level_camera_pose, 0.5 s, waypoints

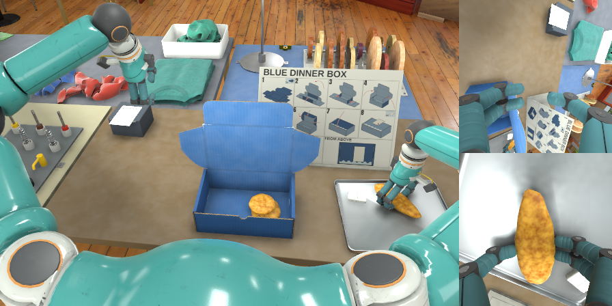R 430 799 693, -2 100 -1, -85 -2 -53, 51, tips 0 -34 130, 12 34 131, -12 34 132. L -219 466 792, 7 89 44, 11 -45 89, 32, tips 0 25 129, 12 -24 131, -12 -24 130. Base. Camera 805, -3 65 76, 100 5 0
R607700423498600499415498447051t500500500i500500500m500500500 L445617448507589544511455589032t500500500i500500500m500500500 B500500500

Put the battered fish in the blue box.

R607696423498600499415498447033t500505499i500496499m500496499 L445616448507589544511455589032t500501501
